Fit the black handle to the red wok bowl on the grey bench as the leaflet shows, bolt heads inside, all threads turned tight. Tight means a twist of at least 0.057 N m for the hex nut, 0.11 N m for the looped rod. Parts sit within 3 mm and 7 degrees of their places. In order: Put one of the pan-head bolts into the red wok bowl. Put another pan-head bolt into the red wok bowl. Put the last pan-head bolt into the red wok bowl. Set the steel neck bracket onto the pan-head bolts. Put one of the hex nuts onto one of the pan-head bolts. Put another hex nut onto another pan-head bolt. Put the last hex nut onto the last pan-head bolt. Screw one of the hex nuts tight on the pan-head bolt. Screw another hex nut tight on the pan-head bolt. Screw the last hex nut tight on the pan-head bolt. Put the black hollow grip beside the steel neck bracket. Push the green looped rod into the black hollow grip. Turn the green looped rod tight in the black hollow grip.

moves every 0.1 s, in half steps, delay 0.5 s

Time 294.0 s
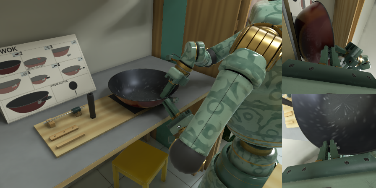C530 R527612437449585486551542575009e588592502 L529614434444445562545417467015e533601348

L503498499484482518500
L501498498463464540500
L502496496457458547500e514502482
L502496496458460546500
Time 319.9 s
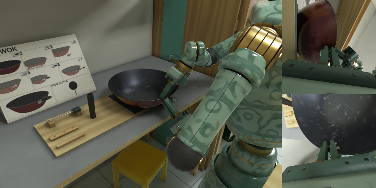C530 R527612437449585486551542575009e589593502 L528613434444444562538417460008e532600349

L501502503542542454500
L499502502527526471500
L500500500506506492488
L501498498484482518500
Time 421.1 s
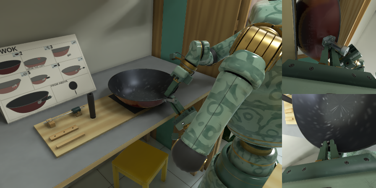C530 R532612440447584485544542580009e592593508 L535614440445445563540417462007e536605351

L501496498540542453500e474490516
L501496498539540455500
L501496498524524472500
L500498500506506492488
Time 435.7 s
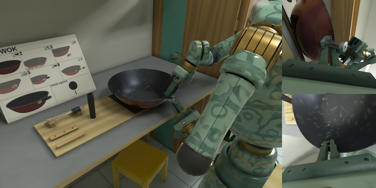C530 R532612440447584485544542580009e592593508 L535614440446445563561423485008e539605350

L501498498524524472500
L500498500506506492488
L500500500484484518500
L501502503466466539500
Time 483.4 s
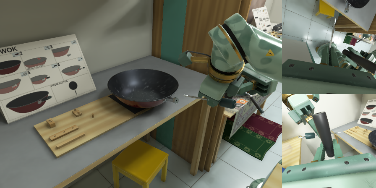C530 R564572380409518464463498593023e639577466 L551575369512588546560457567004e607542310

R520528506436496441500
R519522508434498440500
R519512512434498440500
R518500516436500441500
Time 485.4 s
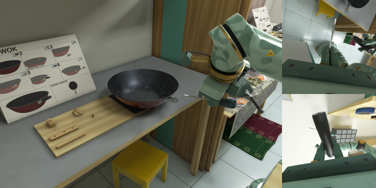C530 R572571400457510410589521460023e654588485 L551575369512588546560457567004e607542310

R491538500514528422500
R482528504507542427500
R474518511496554435500
R466508518485562442500e503500508
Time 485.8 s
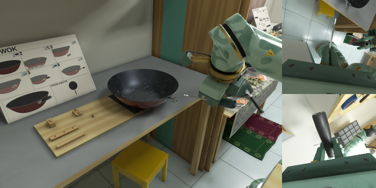C530 R572578400472525407584461463023e647580489 L551575369512588546560457567004e607542310

R454498528476568451500
R441492535470570459500
R421488547473574465500
R408488558479574471500
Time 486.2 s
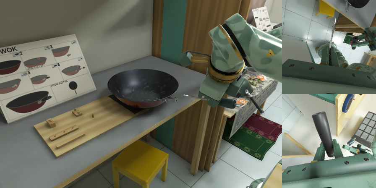C530 R570586400477548415541426447023e639571489 L551575369512588546560457567004e607542310

R415494564488566476500
R432504561494552481500
R462504539497532489500
hold
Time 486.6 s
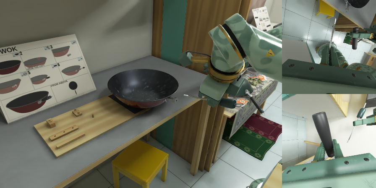C530 R560587405457547423484412455023e640571491 L551575369512588546560457567004e607542310

hold
R503498499
hold
hold
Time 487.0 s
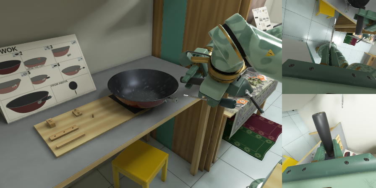C530 R542586417435551444451415479023e637569488 L551575369512588546560457567004e607542310

R503508499
R505518496
R508536493
R509550491
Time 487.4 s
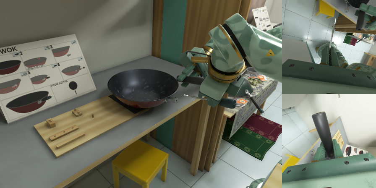C530 R540587419433552447449416483023e637569487 L551575369512588546560457567004e607542310

R511562492
R511566492
R507562495
R503550499
R501536503
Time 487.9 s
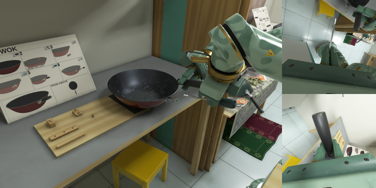C530 R541591418433552447449416483023e638571486 L551575369512588546560457567004e607542310

R499520506
R498510504
R499502502
hold
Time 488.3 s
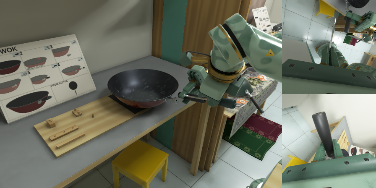C530 R543603417433552447449416483023e642577483 L551575369512588546560457567004e607542310

hold
hold
hold
hold
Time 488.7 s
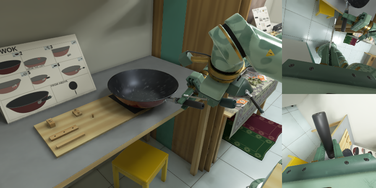C530 R542610418433552447449416483023e642578482 L551575369512588546560457567004e607542310

hold
R499500502
hold
R499500502
hold
R498498504
R498498504
R500500504
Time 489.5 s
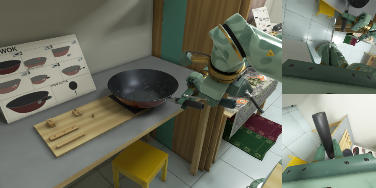C530 R542610418433552447449416483023e642578482 L551575369512588546560457567004e607542310

R501500503
R499498502
R499498502
R498500504
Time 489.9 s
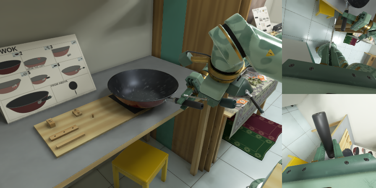C530 R542610418433552447449416483023e642577482 L551575369512588546560457567004e607542310

R498500504
R502498501
hold
hold
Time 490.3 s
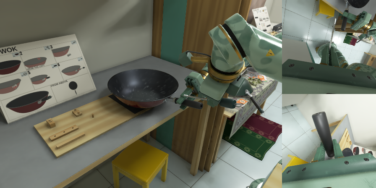C530 R541610419433552447449416483023e642577482 L551575369512588546560457567004e607542310

hold
hold
hold
L507504504
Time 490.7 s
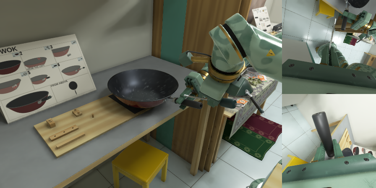C530 R541610419433552447449416483023e642577482 L551575369512588546560457567004e607542310

L514510507
L526518516
L538528522501498503500
L550538529
L559544533501500503500
L562548537501500503500
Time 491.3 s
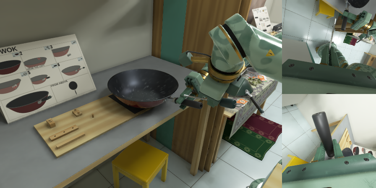C530 R541610419433552447449416483023e642577483 L551576369512588546560457567004e607543310

L561548539501498503500
L556548539501498503500
L548544539
L530536538502500501500
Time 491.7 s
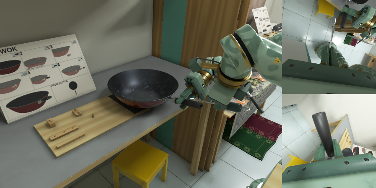C530 R541610419433552447449416483023e642577483 L559582374511588546560458568004e610547306

L514528539
L501518528
L496510516
L496502507
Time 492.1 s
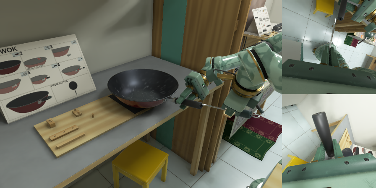C530 R541610419433552447449416483023e642577483 L572593382508588546561459568004e615553303

hold
L500498500
hold
hold
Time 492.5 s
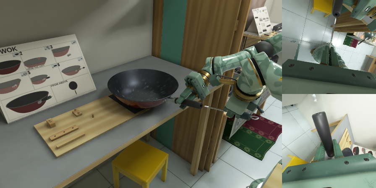C530 R541610419433552447449416483023e642577483 L576599390508588547561459568004e615557306

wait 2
L499500502
L498500504
L497500505
L495500504
L495500504
L496500507
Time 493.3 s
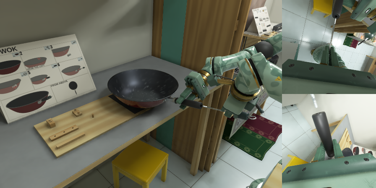C530 R541610419433552447449416483023e642577483 L575600391508588547561459568004e614558307

L496502507
L497502505
L495500504
hold
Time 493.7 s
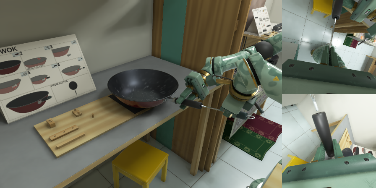C530 R541610419433552447449416483023e642577483 L574600392508588547561459568004e613558308

L499498502
hold
hold
L500500500
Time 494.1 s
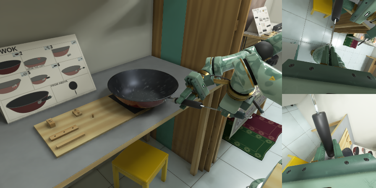C530 R541610419433552447449416483023e642577483 L573600393508588547561459568004e613558310

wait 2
L498500504
L496500507
L491502513
L485504519
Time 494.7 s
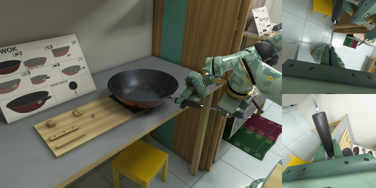C530 R541610419433552447449416483023e642577483 L573601394508588547561459568004e612558310

L479508523
L476508528
L475508530
L473508529
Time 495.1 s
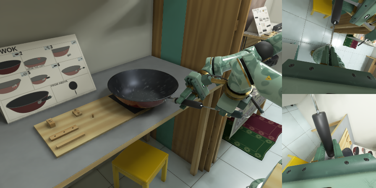C530 R541610419433552447449416483023e642577483 L572601394508588547561459568004e612559311

L477506526
L483506520
L488504514
L494500508
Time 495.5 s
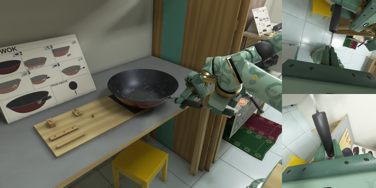C530 R541610419433552447449416483023e642577483 L567603400508588547561459568004e609560317

L498498504
hold
L500500500
hold
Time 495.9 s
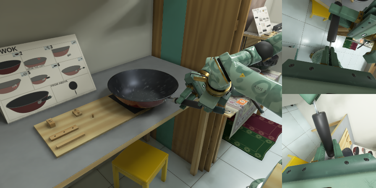C530 R541610419433552447449416483023e642577483 L562605405508588547561459568004e606561324

L502498501500500500538
L502498501
hold
hold
L501498498
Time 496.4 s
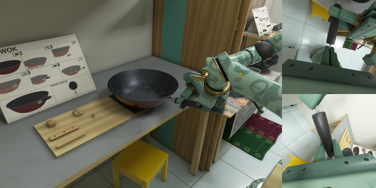C530 R541610419433552447449416483023e642577483 L562605406507588547561459568004e605561326

L505498496503498504500
L509496491507494508500
L516494483514490516500
L519490476521486525500
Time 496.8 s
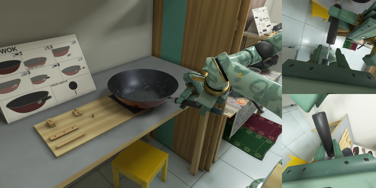C530 R541610419433552447449416483023e642577483 L562605406508588547561459568042e605561326

L522490475525484529500
L520490479530480534500
L511494488534478538500
L505494496537476542500e584548456
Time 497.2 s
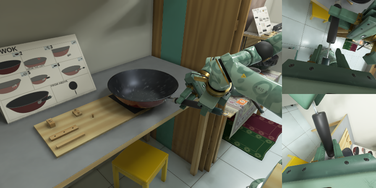C530 R541610419433552447449416483023e642577483 L562604405504587549560459568042e607562323

L501494498538476543500
L501494498538476543500
L502494496534478538500
L503496495527482530500
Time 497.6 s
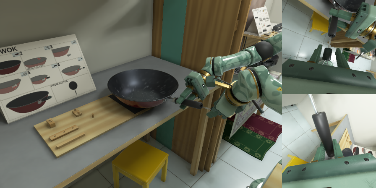C530 R541610419433552447449416483023e642577483 L566603400480576562560459569042e619566307

L502498496518488521500
L501500498511490513500
L500502500505494507500
hold
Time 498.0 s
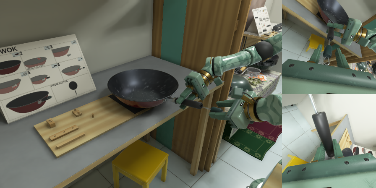C530 R541610419433552447449416483023e642577483 L567601400449546573561459568042e637577301

hold
hold
L500500500505498494500
L500500500513496489500
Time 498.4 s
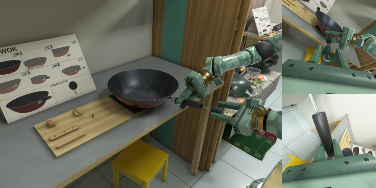C530 R541610419433552447449416483023e642577483 L567600399436526573561459568042e650587304

L500500500523494478500
L502500501533490468494
L502500501543486457500
L500502500552484448500
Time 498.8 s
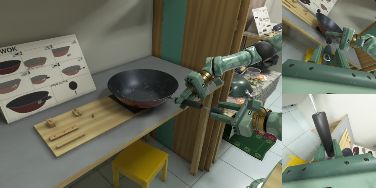C530 R541610419433552447449416483023e642577483 L567601399435524572561459568042e651588305

L500502500557484444500
L499502502556484446500
L497500501547486453500
L500500500538488461500
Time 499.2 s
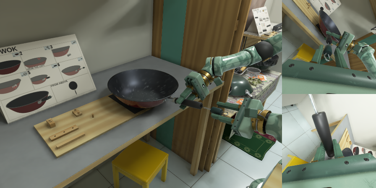C530 R541610419433552447449416483023e642577483 L567601399435523573546435561036e652590306

L500500500526492475500
L500500500515494485500
L500500500506498492500
hold
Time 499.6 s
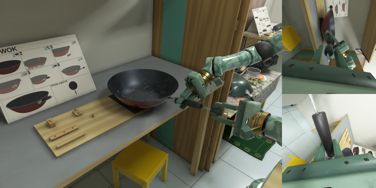C530 R541610419433552447449416483023e642577483 L567601399435519574507405531036e657594311

hold
hold
L502498501499498502494
hold
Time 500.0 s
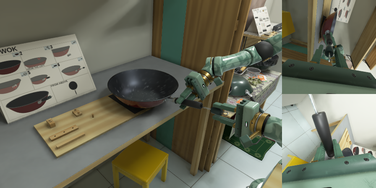C530 R541610419433552447449416483023e642577483 L566601399434518573488402514036e660597315

L502498501500500500500
hold
L501498498500500500470
hold
hold
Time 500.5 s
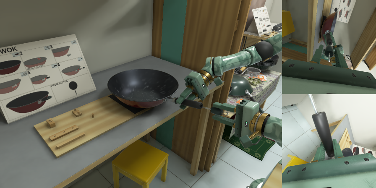C530 R541610419433552447449416483023e642577483 L566601399434518573488402514032e660597315

L500500500
hold
hold
hold
